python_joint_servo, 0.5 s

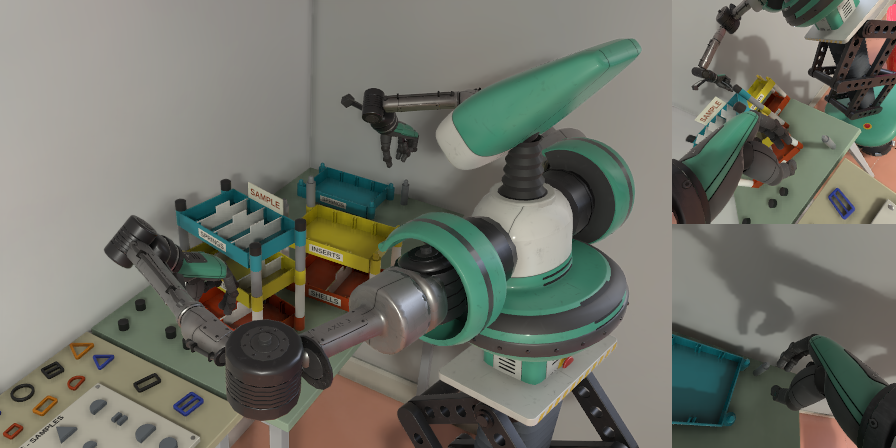R joints 111 37 -113 73 69 -101 121, 608 -347 158, 1 -8 -100, 3 -100 8, 29, tips 15 25 124, 23 69 125, 6 69 125, -10 40 66, -21 39 60. L joints 83 91 -71 98 134 -92 -88, 381 381 195, 0 -10 -99, 12 99 -10, 24, tips 15 -27 124, 24 -66 126, 6 -67 125, -10 -41 66, -22 -39 59. Torso joints 221. Base. Camera -424 909 978, 59 -60 -53, -70 -72 3
right.servo_j([1.942, 0.647, -1.968, 1.267, 1.196, -1.758, 2.110])
right.gripper.move(0.029)
right.move_thumb(0.015, 0.025, 0.124)
right.move_index(0.023, 0.069, 0.125)
right.move_middle(0.006, 0.069, 0.125)
right.move_ring(-0.010, 0.040, 0.066)
right.move_little(-0.021, 0.039, 0.060)
left.servo_j([1.456, 1.584, -1.245, 1.708, 2.331, -1.601, -1.541])
left.gripper.move(0.024)
left.move_thumb(0.015, -0.027, 0.124)
left.move_index(0.024, -0.066, 0.126)
left.move_middle(0.006, -0.067, 0.125)
left.move_ring(-0.010, -0.041, 0.066)
left.move_little(-0.022, -0.039, 0.059)
torso.move(0.221)
base.move(0.000, 0.000, 0.000)

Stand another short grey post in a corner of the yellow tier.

right.servo_j([1.824, 0.627, -2.016, 1.054, 1.209, -1.664, 2.130])
right.move_index(0.023, 0.068, 0.125)
right.move_little(-0.021, 0.039, 0.059)
left.servo_j([1.456, 1.585, -1.245, 1.708, 2.331, -1.601, -1.542])
left.move_thumb(0.016, -0.027, 0.124)
left.move_little(-0.021, -0.039, 0.059)
